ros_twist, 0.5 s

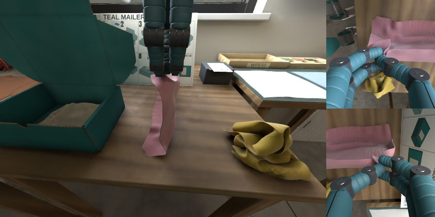R 582 -131 190, 0 0 -100, 96 -28 0, 0, tips 0 -2 142, 12 5 145, -12 1 144. L 348 -58 191, 0 1 -100, 96 -28 0, 0, tips 0 0 141, 12 -5 145, -12 -3 144. Base. Head -12 38. Camera 190 -18 241, 77 -16 -61, -21 -98 0

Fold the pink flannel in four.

right_twist: {linear: {x: -0.021, y: -0.069, z: -0.064}, angular: {x: 0.00, y: 0.00, z: 0.00}}
right_gripper: {position: 0.000}
right_thumb: {thumb_x: 0.000, thumb_y: 0.000, thumb_z: 0.000}
right_index: {index_x: 0.000, index_y: 0.000, index_z: 0.000}
right_middle: {middle_x: 0.000, middle_y: 0.000, middle_z: 0.000}
left_twist: {linear: {x: -0.020, y: -0.068, z: -0.065}, angular: {x: 0.00, y: 0.00, z: 0.00}}
left_gripper: {position: 0.000}
left_thumb: {thumb_x: 0.000, thumb_y: 0.000, thumb_z: 0.000}
left_index: {index_x: 0.000, index_y: 0.000, index_z: 0.000}
left_middle: {middle_x: 0.000, middle_y: 0.000, middle_z: 0.000}
cmd_vel: {linear: {x: 0.000, y: 0.000}, angular: {z: 0.000}}
head: {pan: 0.00, tilt: 0.00}
